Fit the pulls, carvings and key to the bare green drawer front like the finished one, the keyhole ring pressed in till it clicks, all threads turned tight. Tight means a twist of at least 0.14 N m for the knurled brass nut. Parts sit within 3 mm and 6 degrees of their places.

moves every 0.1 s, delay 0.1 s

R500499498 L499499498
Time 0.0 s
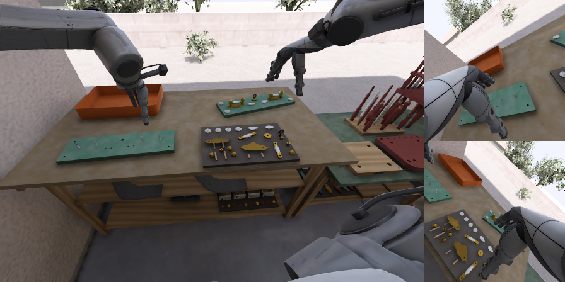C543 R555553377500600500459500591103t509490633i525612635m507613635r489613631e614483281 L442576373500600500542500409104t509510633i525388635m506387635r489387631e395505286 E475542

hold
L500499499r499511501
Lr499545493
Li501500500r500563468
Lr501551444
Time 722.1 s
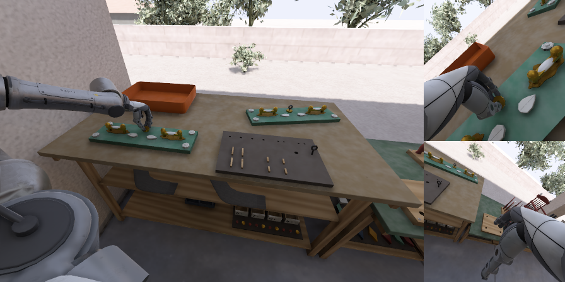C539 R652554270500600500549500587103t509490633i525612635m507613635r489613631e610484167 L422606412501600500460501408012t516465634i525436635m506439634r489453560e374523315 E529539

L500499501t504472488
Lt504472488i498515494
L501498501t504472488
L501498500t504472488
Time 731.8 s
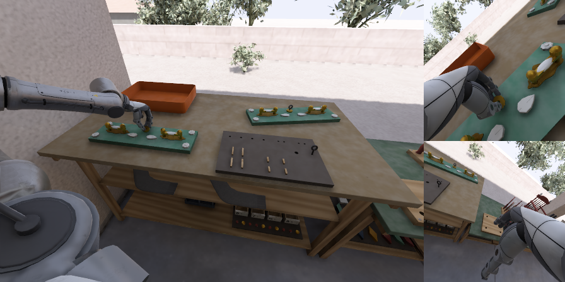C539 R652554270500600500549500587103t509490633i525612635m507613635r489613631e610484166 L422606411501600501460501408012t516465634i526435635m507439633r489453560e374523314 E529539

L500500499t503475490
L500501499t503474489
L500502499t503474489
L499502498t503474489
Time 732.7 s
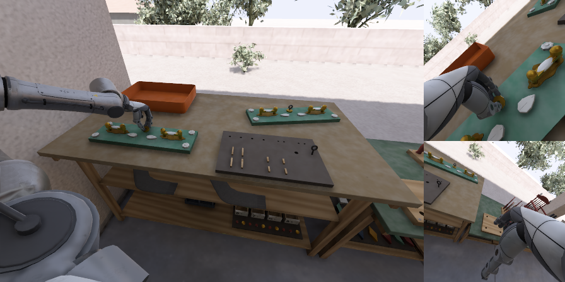C539 R652554270500600500549500587103t509490633i525612635m507613635r489613631e610484167 L422606411501600501460501408011t516465634i525436635m507439633r489453560e374523314 E529539

L499502499t503474489
Lt503474489
L498501499t503474489
L497500500t503474490
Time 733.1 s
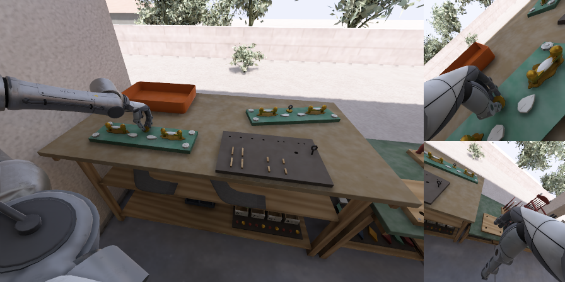C539 R652554270500600500549500587103t509490633i525612635m507613635r489613631e610484167 L422606412501600501460501408011t516465634i525436635m506439633r489453560e374523315 E529539

L496500500t503474490
L497499501t503474490
L499498500t503474489
L500499499t503474489
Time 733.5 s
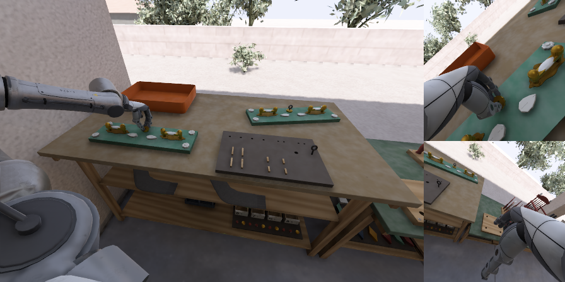C539 R652554270500600500549500587103t509490633i525612635m507613635r489613631e610484167 L421606412501600500461501408012t516465634i525436635m506439634r489453560e374523315 E529539

L499500499t503474489
L499500499t503474489
L500501499t503474489
L499501499t503474490
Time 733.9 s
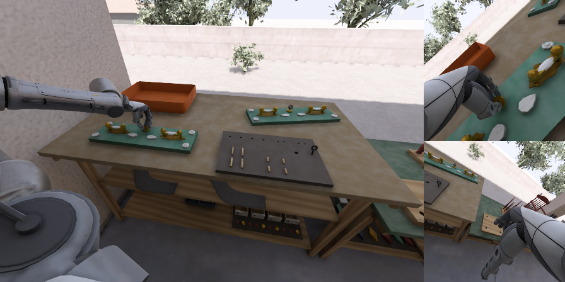C539 R652554270500600500549500587103t509490633i525612635m507613635r489613631e610484167 L422606412501600501460501408012t516465634i525436635m506439634r489453560e374523314 E529539

L499500501t503474489
L499499502t503474489
Lt503473489
L500498502t503473489i498512496m500509495
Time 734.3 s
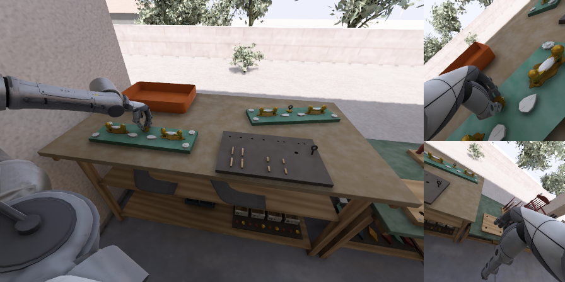C539 R652554270500600500549500587103t509490633i525612635m507613635r489613631e610484167 L421606412501600500461501408012t516466634i525437634m506440634r489453560e374524315 E529539

L501498501t503473489
L501499500t503473489
Lt503473489
L500500499t503473489
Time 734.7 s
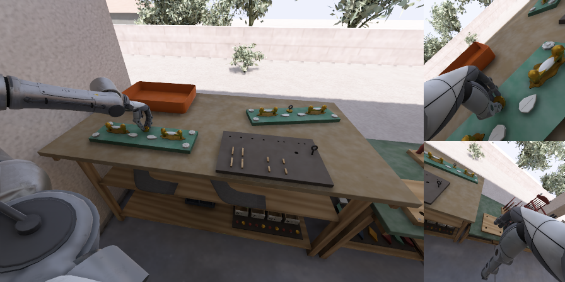C539 R652554270500600500549500587103t509490633i525612635m507613635r489613631e610484167 L422606412501600500461501408012t516466634i526437635m506440634r489453560e374524315 E529539

L500501499t503473489
L500501500t503473489
L501500502t503473489
L502499502t503473489
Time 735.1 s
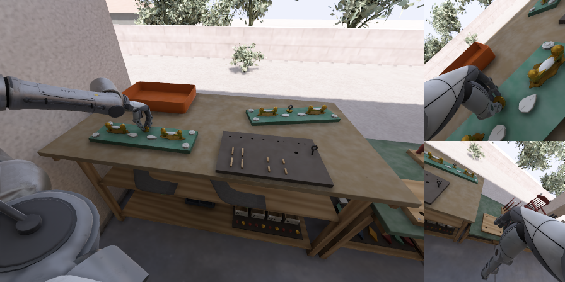C539 R652554270500600500549500587103t509490633i525612635m507613635r489613631e610484167 L422606412501600500461501408012t516466634i526437635m506440634r489453560e375524315 E529539

L501499500t503473489
Lt503472489
L500500499t503473489
Lt503472489
L501501500t503473489
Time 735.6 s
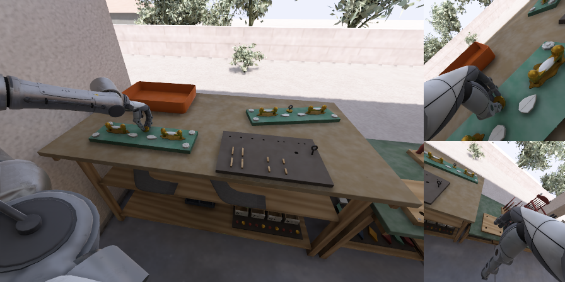C539 R652554270500600500549500587103t509490633i525612635m507613635r489613631e610484167 L422606412501600500460501408012t516466634i526437635m506440634r489453560e374523315 E529539

Lt503473489
L502500501t503472489
L502499500t503473489
L501500499t503472489
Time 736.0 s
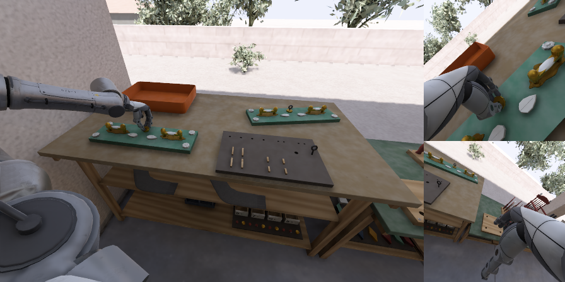C539 R652554270500600500549500587103t509490633i525612635m507613635r489613631e610484167 L422606412501600500461501408012t516466634i526437635m506440633r489453560e375524315 E529539

Lt503472489
L501501499t503472489
Lt503473489
L502500500t503473489
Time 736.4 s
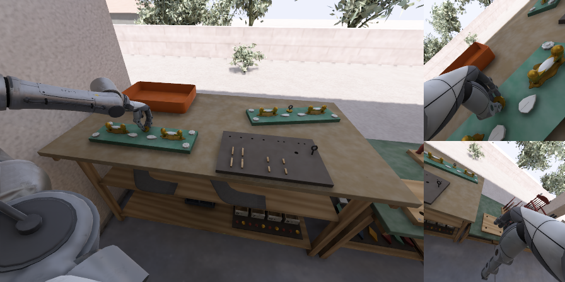C539 R652554270500600500549500587103t509490633i525612635m507613635r489613631e610484167 L422606412501600501460501408012t516466634i526437635m506440633r489453560e374524315 E529539

L503499500t503473489
L504499500t503472489
Lt503472489
Lt503472489
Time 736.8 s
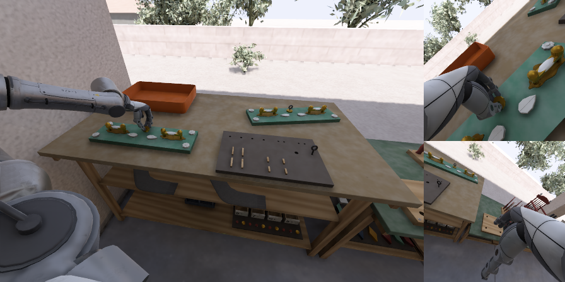C539 R652554270500600500549500587103t509490633i525612635m507613635r489613631e610484167 L422606412500600500461500408012t516466634i526437635m506440633r489453560e375524315 E529539

Lt503472489
Lt503472489
L501497499500500500500t503472489
L502492500t503472489
L503486500500500499500t503473489
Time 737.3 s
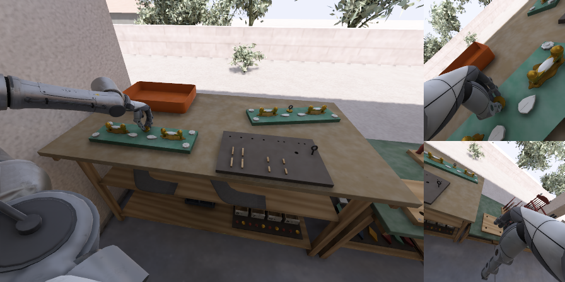C539 R652554270500600500549500587103t509490633i525612635m507613635r489613631e610484166 L423605412500600500461500408011t516466634i526437635m506440633r489453560e375523315 E529539

L502484499t503473489
L500487499t503473489
Lt503473489
L500497500t503473489
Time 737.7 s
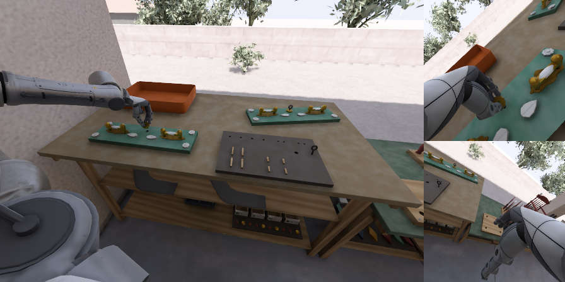C539 R652554270500600500549500587103t509490633i525612635m507613635r489613631e610484167 L423601412501600500461500408011t516466634i526437635m506440633r489453560e374523314 E529539

L500498499t503473489
Lt503473489
Lt503473489
Lt503473489
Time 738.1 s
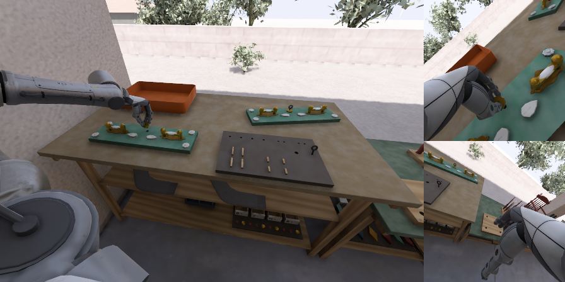C539 R652554270500600500549500587103t509490633i525612635m507613635r489613631e610484166 L423600412501600500461500408011t516466634i526437635m506440633r489453560e374523314 E529539

Lt503473489
Lt503473489
Lt503473489
Lt503473489
Lt503473489
L500499500499500500500t503473489
L499501502494500501500t503473489
L500503504488500502500t503473489
L501504505484500502500t503473489
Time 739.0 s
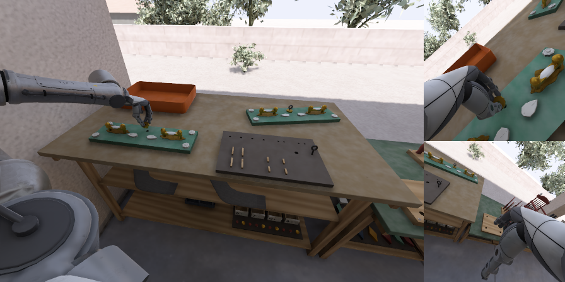C539 R652554270500600500549500587103t509490633i525612635m507613635r489613631e610484167 L423601413500600494461494408011t516466634i526437635m506440633r489453560e377523318 E529539

L500505504483500502500t503473489
L500505502486500502500t503473489
L501504501491500501500t503473489
L500502500496500501500t503473489
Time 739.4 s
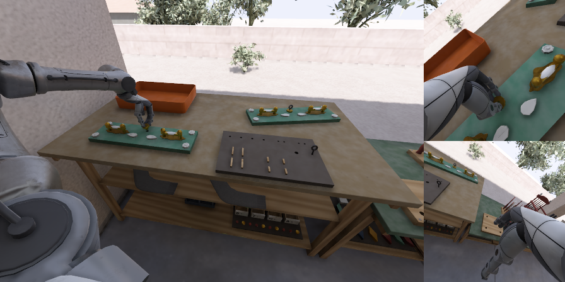C539 R652554270500600500549500587103t509490633i525612635m507613635r489613631e610484166 L422604413498596472461473412011t516466634i526437635m506440633r489453560e383525327 E529539

L499501499t503473489
Lt503473489
Lt503473489
Lt503473489
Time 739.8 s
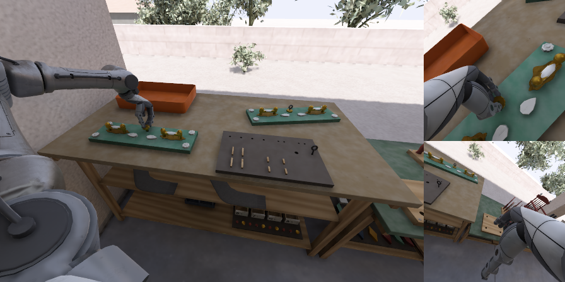C539 R652554270500600500549500587103t509490633i525612635m507613635r489613631e610484166 L422605414497595470461471412011t516466634i526437635m506440633r489453560e383525327 E529539

Lt503473489
Lt503473489
Lt503473489
Lt503473489
Lt503473489
Lt503473490
Lt503473490i497513495
L500500499t503473489
L500501499t503473489
L500502499t503473489
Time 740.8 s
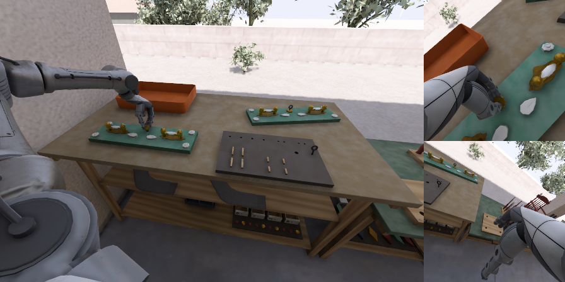C539 R652554270500600500549500587103t509490633i525612635m507613635r489613631e610484166 L422605414497595470461471412011t516466634i525437635m506440633r489453560e383526327 E529539

L500502499t503473489
L501502499t503473489
L501502499t502473489
L500502499t502473489
